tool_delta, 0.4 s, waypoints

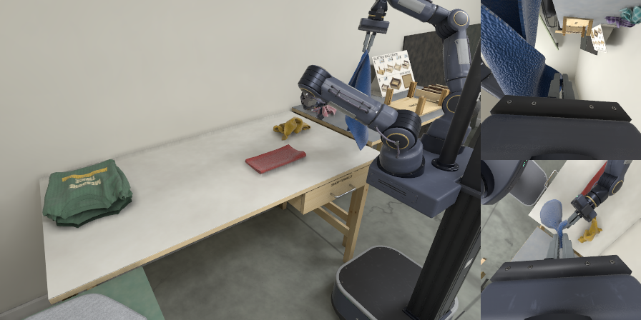R 546 262 1394, -15 99 -5, -97 -14 20, 6. L 495 484 1435, 87 8 48, -48 -1 88, 4. Base. Camera 1589, -1 50 87, 100 3 0

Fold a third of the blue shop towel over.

R500500499500500500502 L510503500500501500502 B500500500
